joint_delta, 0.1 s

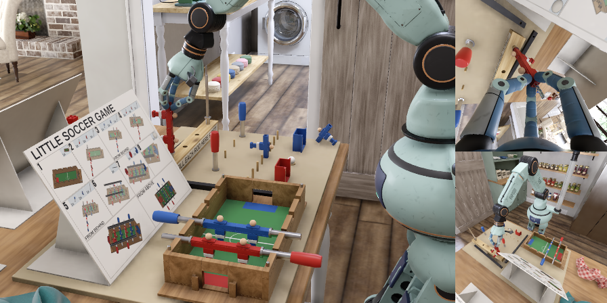R joints 7 35 93 10 23 -13, 642 -59 214, 42 1 -91, 91 -4 42, 9, tips 0 -7 146, 13 8 147, -13 8 147. Torso joints 315. Base. Camera 125 1243 661, 25 -89 -39, -96 -26 -2

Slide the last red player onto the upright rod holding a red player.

R500500500500500500502t500498500i502501500m498502500 B500500500
